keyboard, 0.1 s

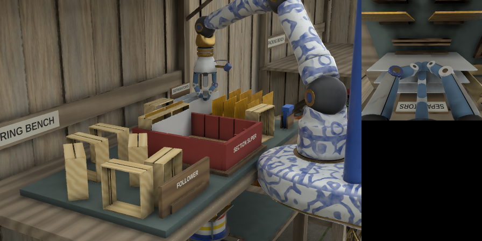R 83 402 1742, 0 100 1, -88 0 -47, 0, tips 0 -6 146, 5 3 146, -8 5 146. Base. Camera 1373, 0 27 96, 100 1 0

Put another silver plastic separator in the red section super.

> d2 r12 s1 z24
